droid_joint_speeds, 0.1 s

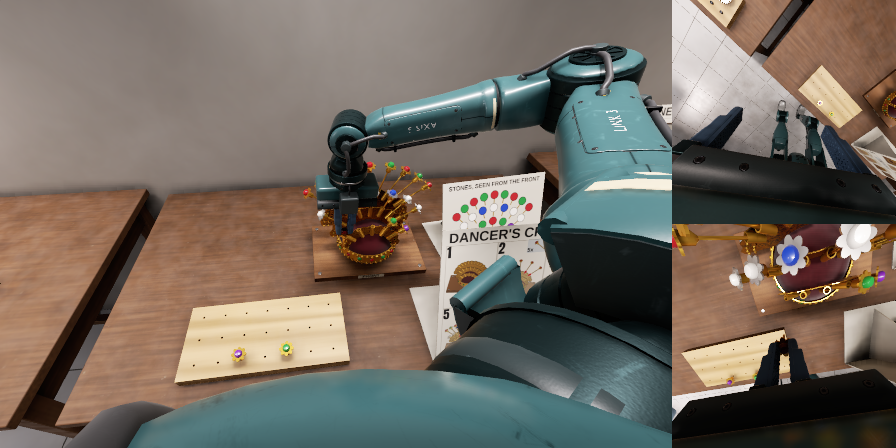R joints 101 63 -115 110 -90 73 -104, 416 -300 213, 0 2 -100, -50 -87 -2, 14. L joints 123 42 -98 93 -65 103 -128, 449 201 485, 0 0 -100, 0 -100 0, 110. Torso joints 462. Base. Head -36 46. Camera 95 -47 641, 57 -41 -72, -58 -81 0

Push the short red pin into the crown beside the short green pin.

[0.06, 0.39, 0.08, -0.28, 0.07, 0.18, -0.66, 1.00, 0.00, 0.00, 0.00, 0.00, 0.00, 0.00, 0.00, 0.00, 0.000, 0.000, 0.000, 0.00, 0.00, 0.00]
